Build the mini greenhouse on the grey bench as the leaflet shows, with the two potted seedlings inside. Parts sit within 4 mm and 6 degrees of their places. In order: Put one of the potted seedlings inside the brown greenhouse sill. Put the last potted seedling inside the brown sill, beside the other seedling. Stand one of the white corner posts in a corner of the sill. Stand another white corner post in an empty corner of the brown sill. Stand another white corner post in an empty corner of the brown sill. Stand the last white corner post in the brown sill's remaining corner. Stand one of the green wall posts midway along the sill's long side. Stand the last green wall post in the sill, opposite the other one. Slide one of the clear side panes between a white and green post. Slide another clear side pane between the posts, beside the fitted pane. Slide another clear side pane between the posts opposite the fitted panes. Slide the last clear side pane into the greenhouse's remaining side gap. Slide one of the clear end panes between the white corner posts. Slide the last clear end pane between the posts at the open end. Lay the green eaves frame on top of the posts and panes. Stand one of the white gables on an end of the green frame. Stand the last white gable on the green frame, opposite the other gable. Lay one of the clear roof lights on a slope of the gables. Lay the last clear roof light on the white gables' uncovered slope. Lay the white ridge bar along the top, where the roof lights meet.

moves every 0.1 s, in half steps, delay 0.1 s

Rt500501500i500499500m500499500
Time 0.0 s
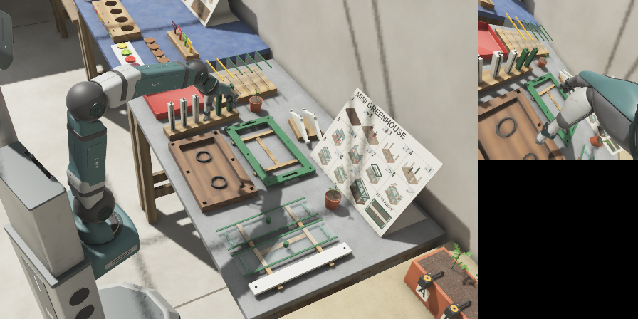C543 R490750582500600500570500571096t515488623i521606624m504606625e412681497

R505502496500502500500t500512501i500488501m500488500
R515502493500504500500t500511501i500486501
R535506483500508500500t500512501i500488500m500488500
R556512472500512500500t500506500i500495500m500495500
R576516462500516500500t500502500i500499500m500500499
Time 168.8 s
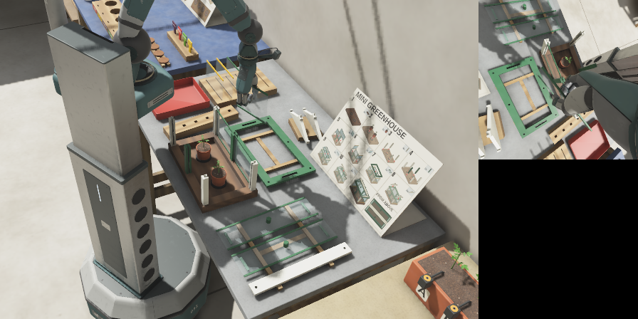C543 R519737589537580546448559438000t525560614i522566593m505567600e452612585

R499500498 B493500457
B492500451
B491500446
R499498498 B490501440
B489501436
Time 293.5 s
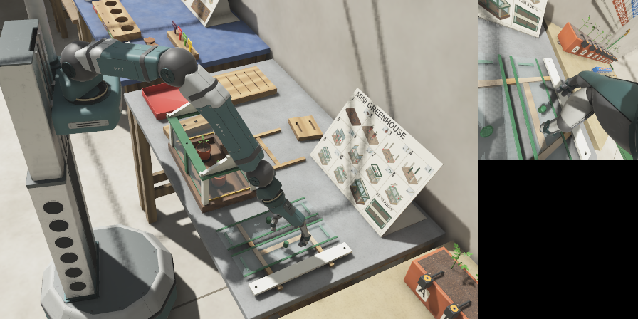C543 R545786484494600501590506456074t515504624i521592626m504594625e465670521

R501514504502502499500t500513500i500490499m500488500
R501508502502502499500t500512500i500489500m500488500
Rt500508500i500488500m500488500
R500500500t500501500i500489500m500495500
Rt500501500i500495500m500495500
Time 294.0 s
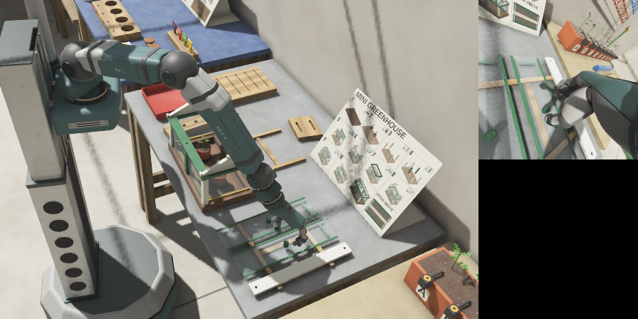C543 R546789485495600502589505455039t515521624i521577625m504575625e465672521

Rt500499500i500499500m500499500
Rt500509498i500496499m500496499
Rt500502500i500498500m500498500
Rt501510498i500493499m500496499
Rt500497501i500501501m500501501
Ri500501501m500500501
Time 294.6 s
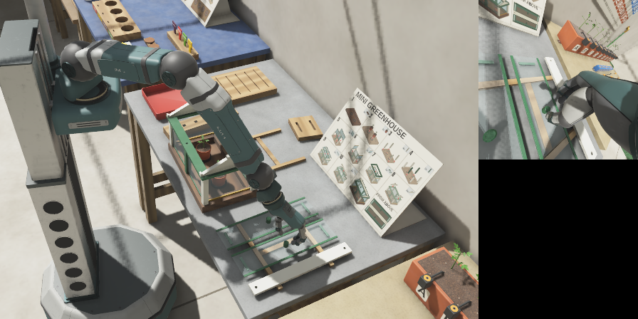C543 R546789485495600502589505455029t515526624i521570625m504571625e465672521

hold
R501506502i500501500
R499516503
R499528503
R500538500
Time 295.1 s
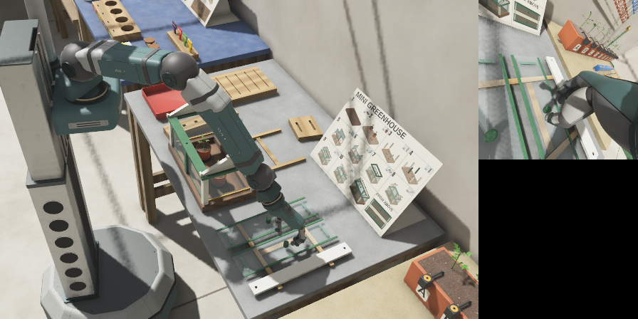C543 R546790485495600502589505455033t515523624i521571626m504571626e466673521

R500534500
R500522500
hold
hold
hold
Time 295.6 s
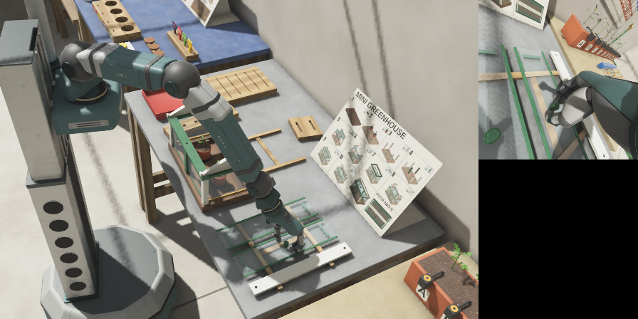C543 R546797485495600502589505455033t515523624i521571626m504571626e467679521

Rt500506500i500494500m500494500
hold
Ri500494500m500494500
Rt500505500i500494500m500494500
R500502500t500504500i500494500m500494500
Rt500504500i500494500m500494500
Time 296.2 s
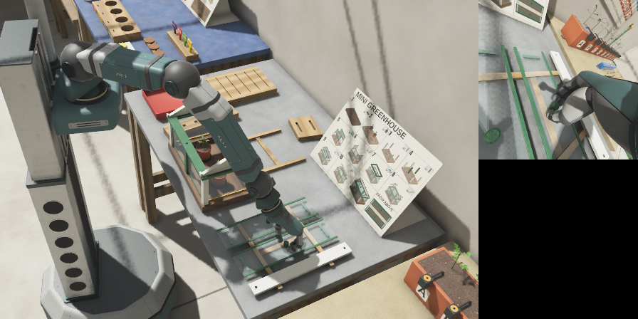C543 R546797485495600502589505455020t515529625i521564626m504563626e467679521

Rt500505500i500493500m500493500
Rt500505500i500493500m500493499
Rt500501499i500498499m500498499
R498500501t500506498i499496498m500498498
Rt501511496i499494497m500497498
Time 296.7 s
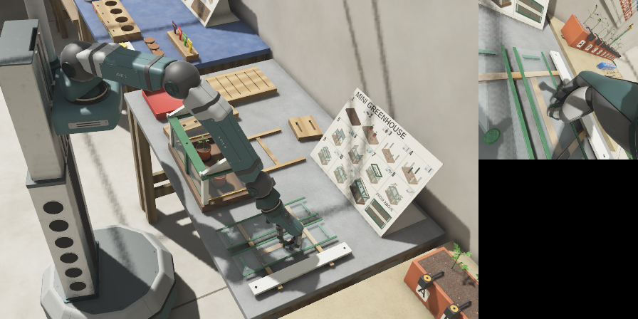C543 R546797485495600502589505455010t515532625i522557626m504556626e467679521

Rt501513496i499493497m500496498
hold
Rt500508498i500495498
hold
hold
R500496500
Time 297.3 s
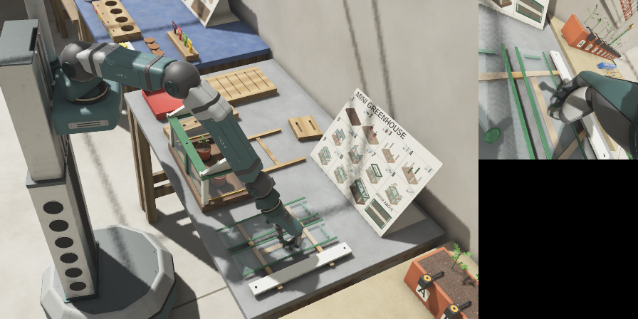C543 R546797485495600502589505455008t515533624i521556625m504556626e467679521

R500490500
R500478500
R500468500
R500454500
R498448501t501510497i499494498
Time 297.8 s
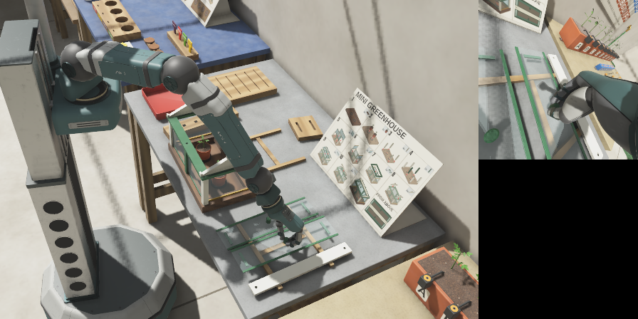C543 R546792485495600502589505455008t515533624i521556625m504556626e466676521

R500444500499500498500t501511497i499493498
R500448500t501512497m501495498
R500460500499500498500
R500474500i499492497
R500486500
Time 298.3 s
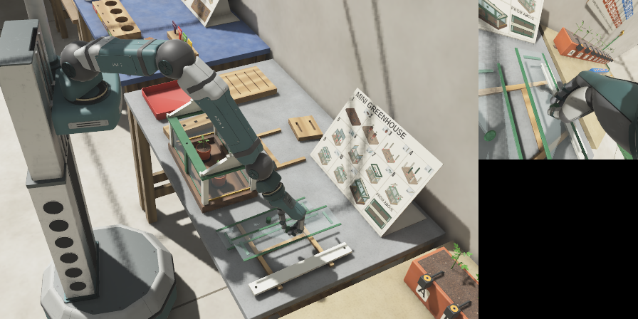C543 R545780485497600502589503455008t515534624i521557626m504557626e464665522

hold
hold
hold
hold
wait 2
R489498505
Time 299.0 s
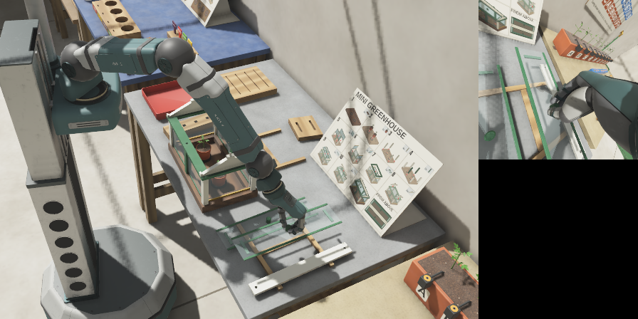C543 R546778485497600502589504455008t515534624i521556625m504557626e463664522

R477496513
R455492524
R435490533
R423490536
R425490536
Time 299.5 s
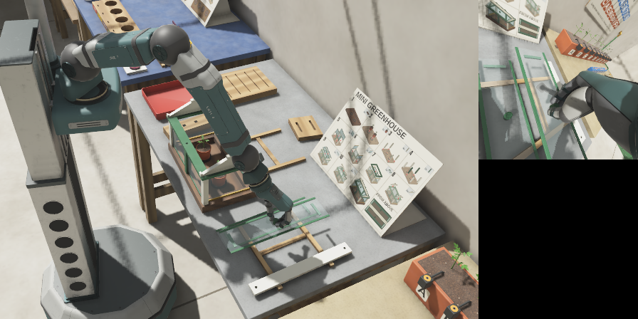C543 R534777491497600502589503455008t515534624i521556625m504557626e460656524

R446492527
R467496516
R485500507
hold
R500498500
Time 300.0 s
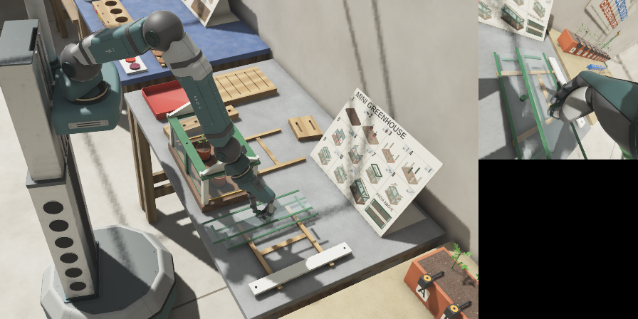C543 R524776496497600502589503455008t515534624i521556625m504557626e456648526

hold
hold
B499500495
B498500487
B496500477
R499500498 B494500467
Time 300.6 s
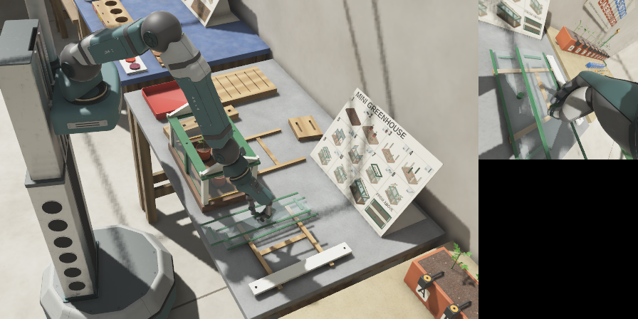C543 R522776493497600502588504453008t515534624i521556625m504557626e455647525

B493500457
R499498498t500512496i500493498 B492500449
B491501442
B489501436
R497498499 B488501430
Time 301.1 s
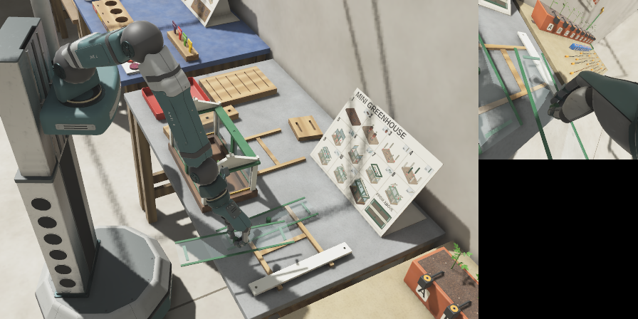C543 R504776467497600502578504438007t515534624i521556626m504557626e446648512

B487501425
B487501420
R500500500 B486501418
B486501416
B486501416
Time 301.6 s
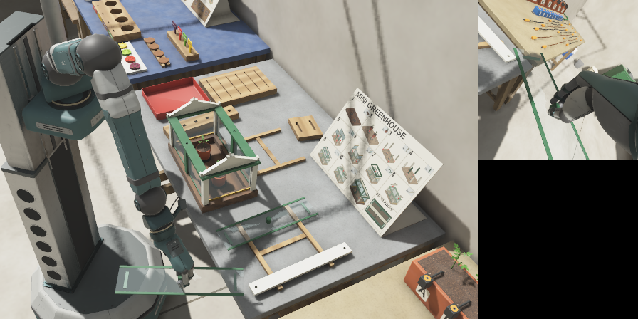C543 R467776434498600503558504418007t515534624i522556626m504557626e424648494

B486501416
B486501418
B486501422
B487501426
B488501431
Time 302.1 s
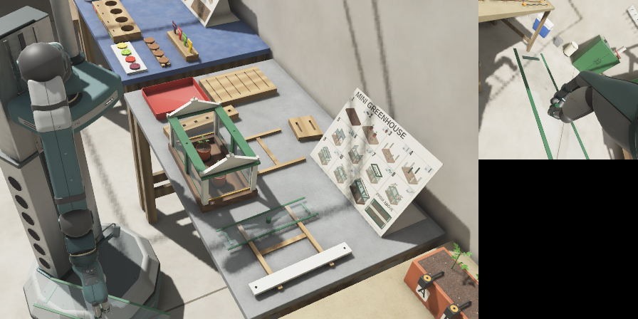C543 R420776412499600503531504405007t515534624i522556626m504557626e396648482

B490501438
B491501445
B492501453
R501500502 B493500462
B495500471
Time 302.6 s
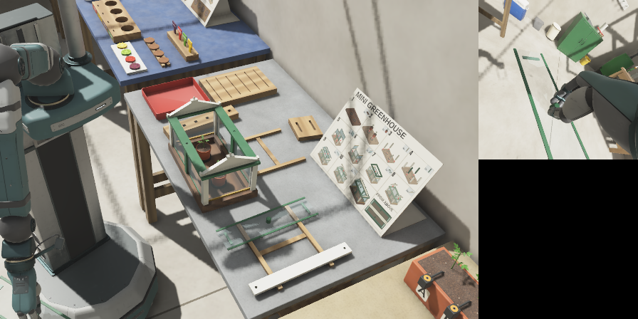C543 R384776406500600504510504401007t515534624i522556626m504557626e374648479

R502498499 B497500481
R502498499 B498500491
R502500499 B502500499
B511500506
B522500512
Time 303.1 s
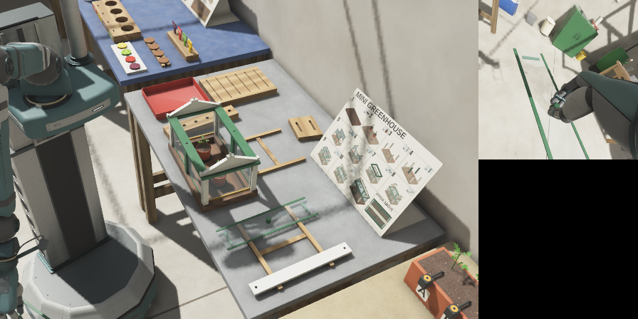C543 R377776405500600503506503400007t515534624i522556626m504557626e368648479

B532501517
B542501522
R503498501 B550501524
R502500499 B557502527
B563502530
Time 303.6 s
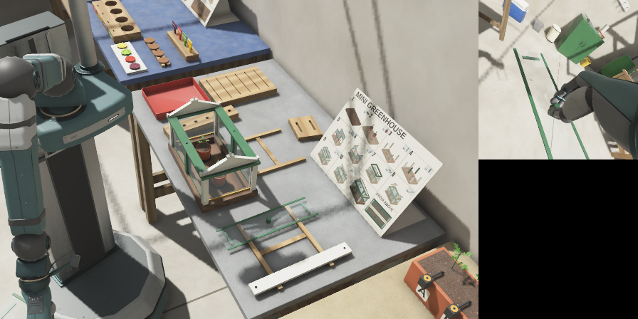C543 R403776392500600503513503401007t515534624i522556626m504557626e387648467

B566502530
B567502530
B567502530
B565502529
B561502528
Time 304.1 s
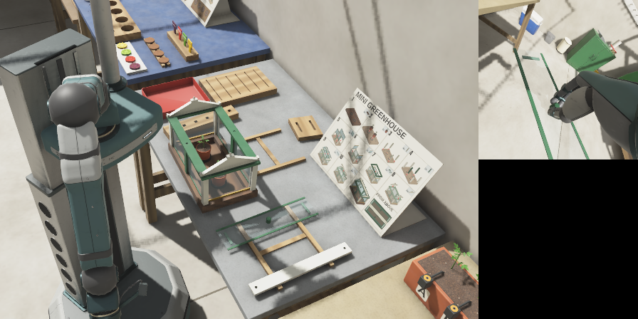C543 R448776374499600504524504403007t515534624i522556626m504557626e423648446

B555502525
B548501520
B539501516
R498498501 B529501513
B518501508
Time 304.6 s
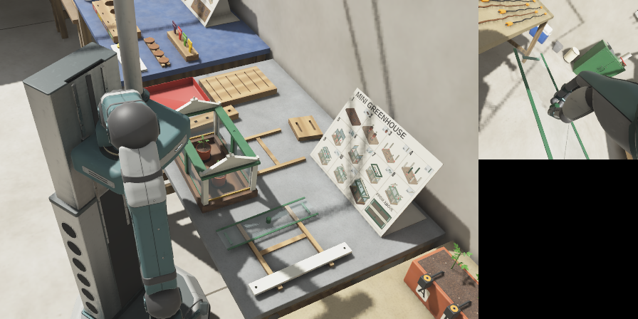C543 R483776364499600504532504405007t515534624i522556626m504557626e453648433

hold
hold
hold
hold
hold
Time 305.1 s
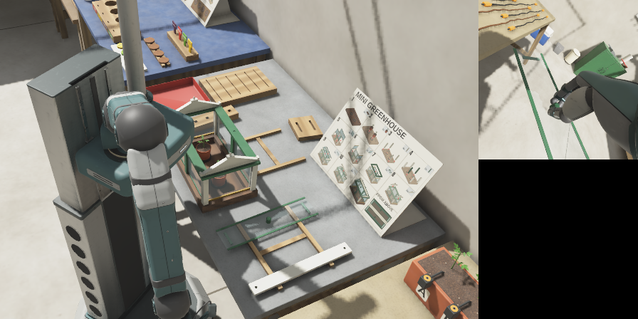C543 R485776363499600503533504406007t515534624i522556626m504557626e458648431

hold
R498498501t501511496i499492497
hold
hold
hold
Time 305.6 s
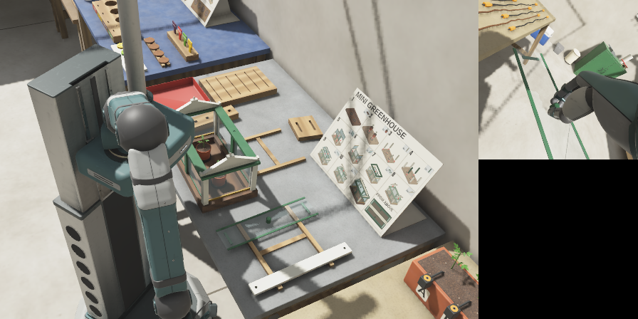C543 R486776363499600503533504406007t515534624i521556626m504557626e458648431

R504490505502500499500
R512480513504500499500
R524462524506500498500
R536444535509502495500
R545430545511502495500
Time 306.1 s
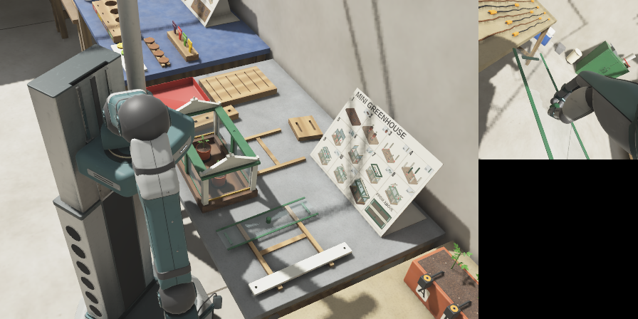C543 R489770367500600507533506406007t515534624i521556626m504557626e458644434

R549424550513502496500
R552420553514502498500
R553424555516502497500
R554430561516502497500
R557440568516504497500
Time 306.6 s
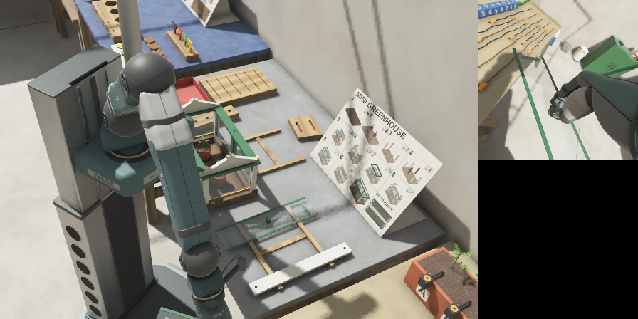C543 R503750381504598518531516406007t515534624i521556626m504557626e460630448

R559452576518504499500
R559460582519504500500
R557468589520506502500
R554472594520506502500
R549476598520506504500
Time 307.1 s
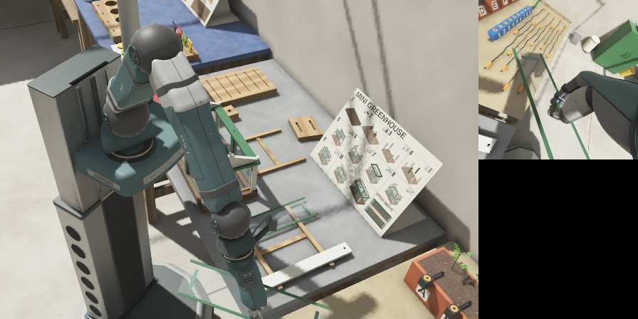C543 R517738402506594534527531409007t515534624i521556626m504557626e462622461

R545478599521506506500
R543480600519506507500
R542480602517508507500
R541478605518508509500
R538478603516508512500
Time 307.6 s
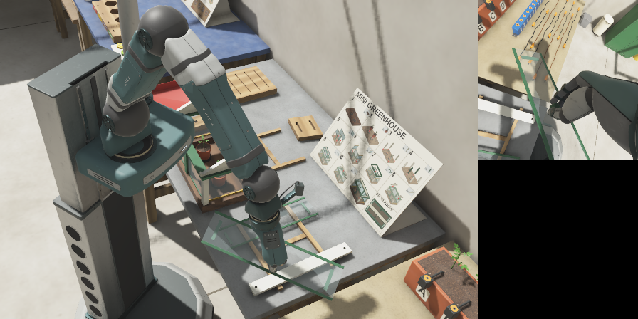C543 R528732429504587549520547414007t515534624i521556626m504557626e465618472

R532482605517508514500
R524488606515508516500
R517498608514508517500
R511506610510508518500
R506512609508508520500
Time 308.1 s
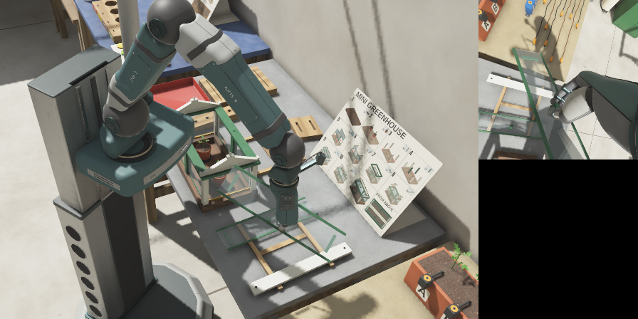C543 R535729458497580560506560420007t515534624i521556626m504557626e468616481

R503514606506510521500
R500514602505510522500t502511497i499493497m500494497
R499512599501508523500
R496512595499508523500
R491512593497508524500
